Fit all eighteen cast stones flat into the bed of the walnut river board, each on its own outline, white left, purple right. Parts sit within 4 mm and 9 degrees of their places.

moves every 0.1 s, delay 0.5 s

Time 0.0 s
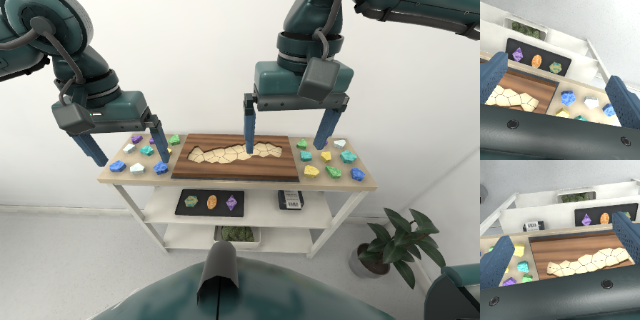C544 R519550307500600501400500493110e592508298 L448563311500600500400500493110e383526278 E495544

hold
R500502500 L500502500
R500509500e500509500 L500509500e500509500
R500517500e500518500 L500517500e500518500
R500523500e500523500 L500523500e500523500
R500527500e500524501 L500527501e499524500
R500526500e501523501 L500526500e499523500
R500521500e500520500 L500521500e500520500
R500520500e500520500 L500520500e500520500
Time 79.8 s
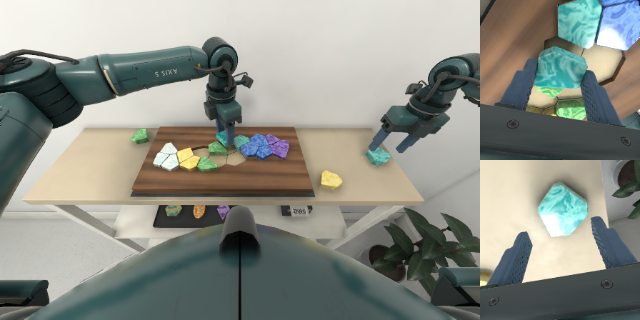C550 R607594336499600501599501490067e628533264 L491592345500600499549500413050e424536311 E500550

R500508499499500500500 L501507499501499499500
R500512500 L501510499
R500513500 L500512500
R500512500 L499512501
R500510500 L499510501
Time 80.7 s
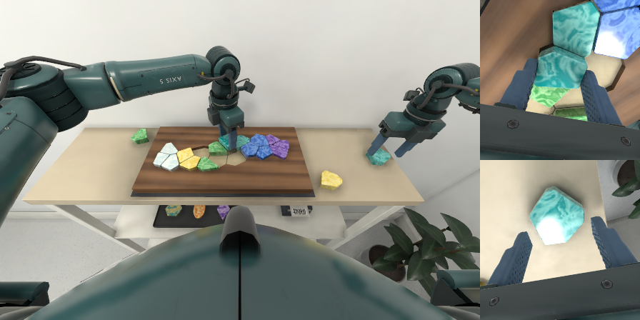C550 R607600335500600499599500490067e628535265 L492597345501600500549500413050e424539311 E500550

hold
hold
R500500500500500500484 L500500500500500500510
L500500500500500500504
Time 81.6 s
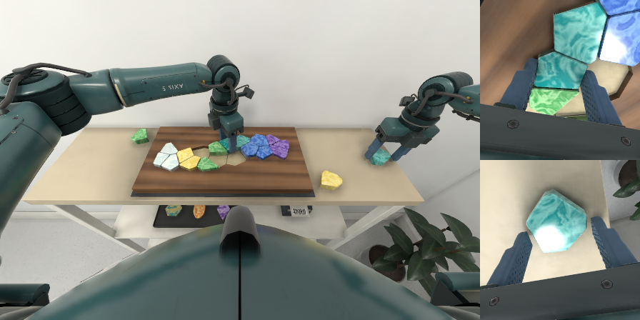C550 R607603336500600500599500490061e627535265 L492599346501600500549500413058e424540311 E500550

R500491500 L500492500
R498484500 L498488500500501500500
R494479500 L496488501
R482478499 L488490503500503500500
R466481499500501500500e495491510 L476493505499507500500
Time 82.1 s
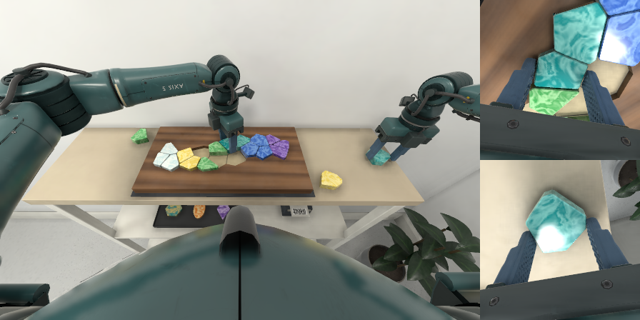C550 R607602335500600499599500490057e627535265 L492599346501600500549500413054e424540311 E500550

R450485499500502500500e492488515 L465496507499510500518
R441490498500502500500e488491522 L458498508500512500500
R435495497500502500500e484493527 L454500509500513500500
R433498497499502500500 L453500510500514500500
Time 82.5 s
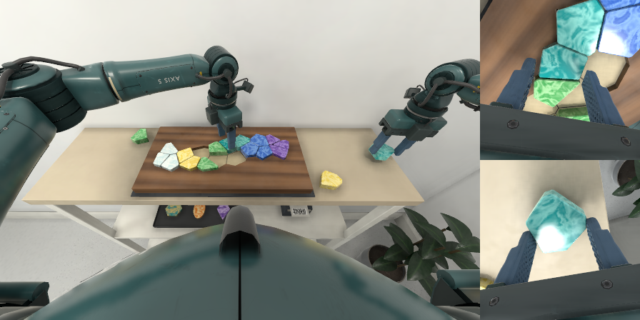C550 R604594335500600500599500490057e627533265 L489594346501600500547500412054e422538310 E500550

R434499497500502500500 L454500509500514500500
R435500497500502501500 L454500509500513501500
R435500497500502501500 L454500509500513501500
R434500498500502500500e462493535 L454500510500513500500
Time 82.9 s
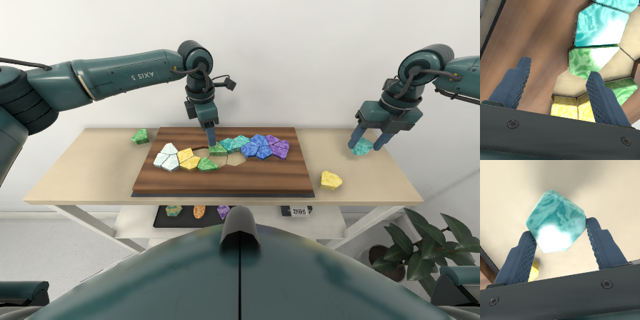C550 R580590335500600500599500487057e622530274 L472593350501600500531500405072e410537306 E500550

R433500498500502500500e457492534 L453500510500513500500
R434500498500503501500 L453500509500514500500
R435500497 L454501509500514500500
R435501497500502500500 L455501509500513500500
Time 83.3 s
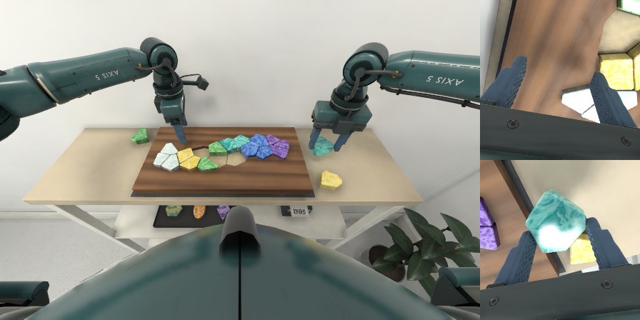C550 R552590334501600500599499484057e610528289 L453593354500600500511500401072e399538300 E500550

R437502497501502500500 L456502509500512501500
R446503498501502501500 L462503508500511501500
R461503499 L472503505500508501500
R477503499 L484503503501505500500
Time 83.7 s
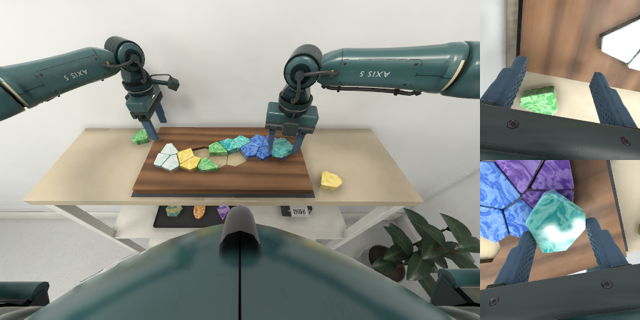C550 R523590333500600499598499480057e590526303 L433594359501600500491500400072e392538295 E500550

R489503499 L492503502
L497501501500501500500
hold
hold
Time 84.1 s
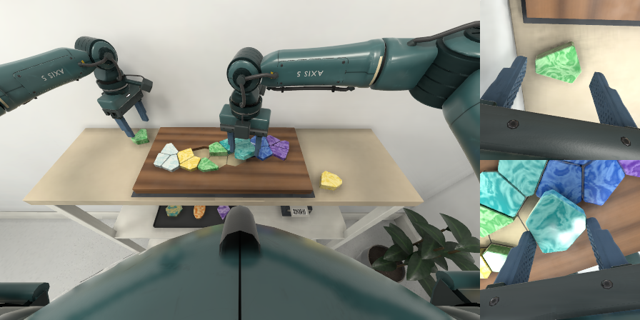C550 R500591333500600500597500478057e570527310 L417595362501600500476500403072e389539292 E500550

hold
R500503501 L501504500
R501507501500501499500 L501508500
R501510501 L500512500500500501500
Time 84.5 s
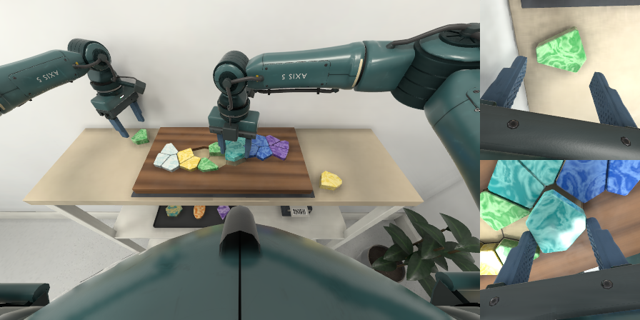C550 R497592333500600500597500478057e568528311 L414596363501600500473500404072e388539292 E500550

R500511501500500500500 L499514500
R500511500 L500513500
R500510499 L500510500
R500507499 L500507500
R500504500 L500504500
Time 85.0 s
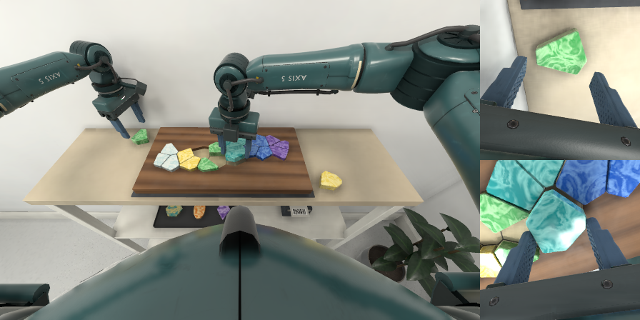C550 R497594333501600500597499477057e567529311 L415598363501600500473500404072e388540292 E500550

R500502500
hold
hold
R500501500500500500510 L500500500500499500484
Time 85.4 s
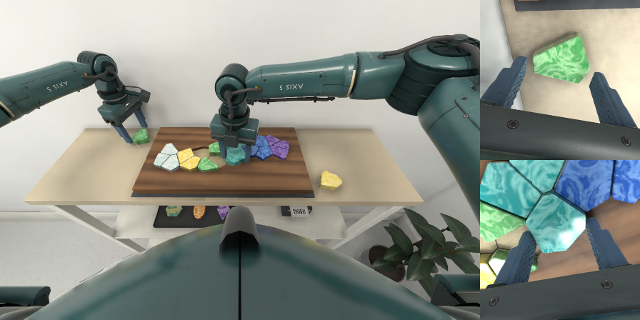C550 R497599333500600500597500477057e567531311 L414603363500600500473500404072e389542292 E500550

R500501500500500500504
L500500500500500500500
hold
R500497500 L500497500
R500492500 L500491500
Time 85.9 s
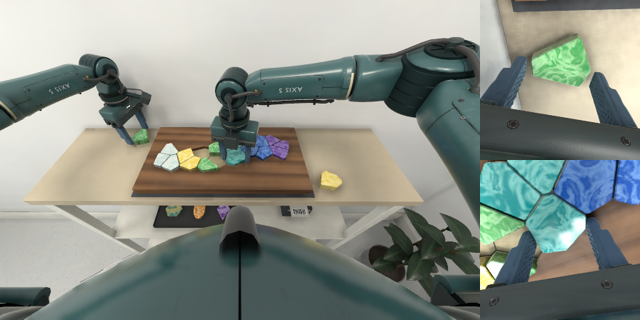C550 R497599333500600500597500477057e567531311 L414604363500600500473500404072e389542292 E500550

R502488499 L502484500500499500490
R505487499 L506480498500497500500
R515489497500501500500e515489496 L515479493500493500500
R527493493500502500500 L528480487500486500500
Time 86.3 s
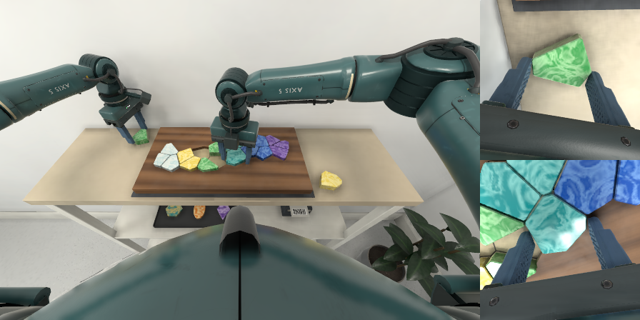C550 R497600333500600500597500477061e567531311 L414604363500600500474500403062e389542292 E500550

R539496490500503500503 L541484481500480500500
R548499489499503500500e524498492 L551489477500475499500e504493504
R553500488500503500500e550498480 L555495475500473499500
R555499487500503501500 L556498474499472499500
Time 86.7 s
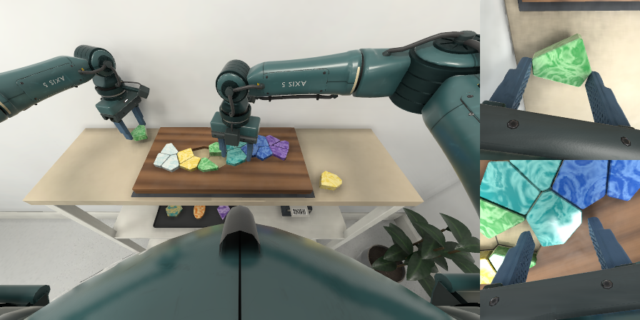C550 R499595332500600500597500477061e570528310 L416597362500600500477500403062e388539291 E500550

R555499487500503500500 L557500474499472500500
R553500487499503499500 L557500475499472500500
R552501487500503500500 L555501475500472499500
R553501487500503500500 L555501475500472499500
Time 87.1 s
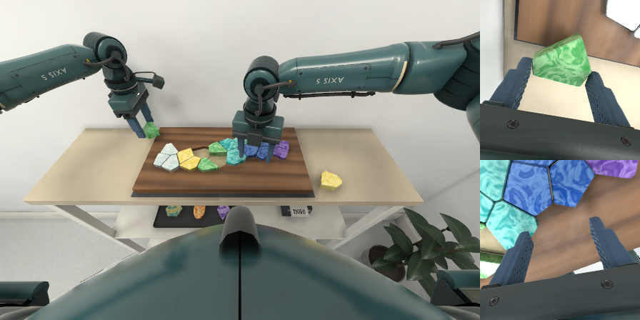C550 R516593328501600500596499473064e588526304 L434591353500600501508501400062e389536293 E500550

R550502488500503500500 L552502476500474500500
R544503490499503499500 L546503479500477500500
R532504492499502499500 L534504485500483499500
R518504495 L520504491500490499500e513497506
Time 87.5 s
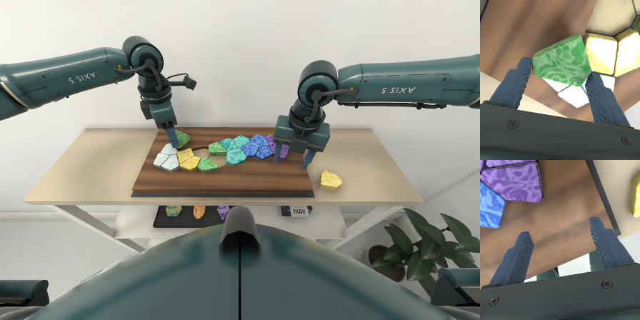C550 R539593322500600500595500469064e609527290 L458590342500600500547500412062e398537299 E500550

R509503498500501500500e505499492 L509503496500495500500e507498502
L502501499500498500500e502501501
Le500502500
hold
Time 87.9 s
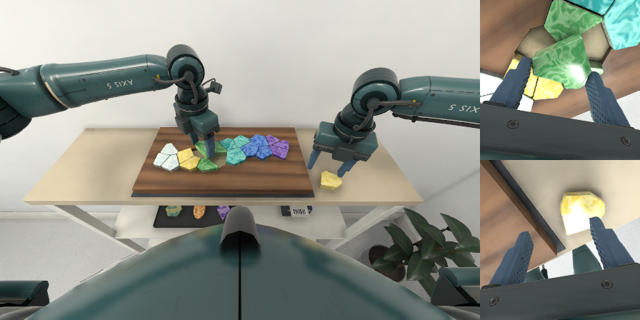C550 R559594317500600500594500465064e622530275 L479592332500600500575500434062e409537306 E500550

hold
R500503500 L499502501500499500500
R500508500500500499500 L499506501
R500511499 L499510501499499500500
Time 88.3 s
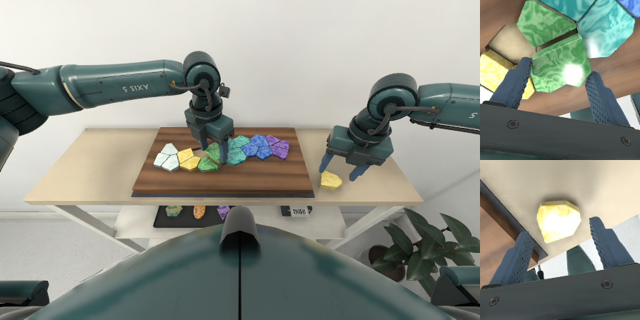C550 R563596316499600500593501464064e623530273 L483593330500600500580500440062e411537306 E500550

R500512499 L500512501
R500511500500499500500 L500512500
R500509500 L500510499501500500500
R500507500 L500507499
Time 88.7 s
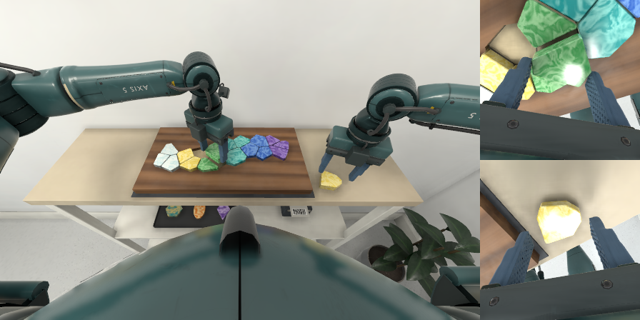C550 R563596316500600500593500464064e623531273 L482594330500600500580500440062e410538306 E500550

R500504500 L500504500
R500502500 L500502500
hold
hold
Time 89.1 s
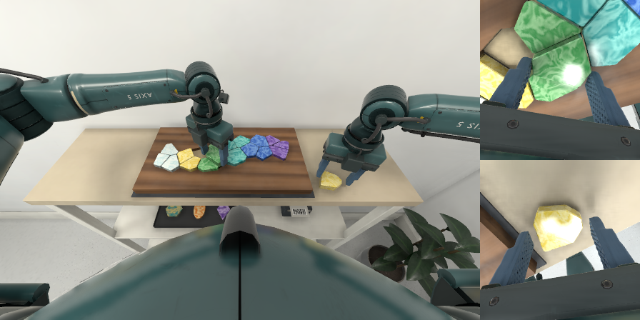C550 R563601316500600500593500464064e623532274 L482598330500600499580499441062e411540306 E500550

hold
R500500500500500500483 L500500500500500500510
L500500500500500500504
hold
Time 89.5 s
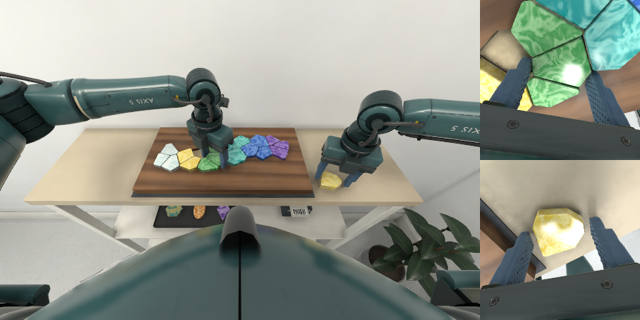C550 R563603316501600500593500464064e623533274 L482600330500600500581500441062e411541306 E500550

hold
hold
R500499500500500500492
R500496500 L500497500
R500490500 L500490500
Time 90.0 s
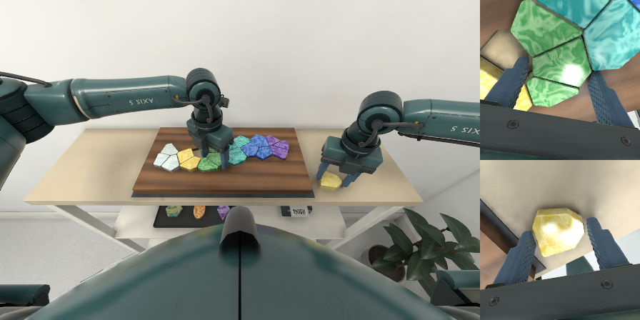C550 R563603316501600500593500464053e623533274 L482600330500600500581500441066e410541306 E500550

R498484501500501500500 L499484500
R494480502500502500500 L497483500
R482479504500505500500 L492483500500500500540
R467481508500509500500 L484483500500500500540
R454485512500513500500e467485538 L477484500499500500540
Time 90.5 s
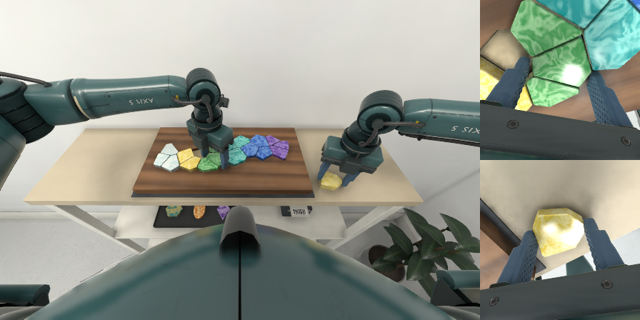C550 R563602316500600500593500464052e623532274 L482599330500600500580500441066e410540306 E500550

R443489515500516500500e457485544 L472485501499500500536
R438494516500517500500e450489544 L470486501
R436498516500517501500e446493540 L469486500
R436500515500518501500 L469486500500500500500
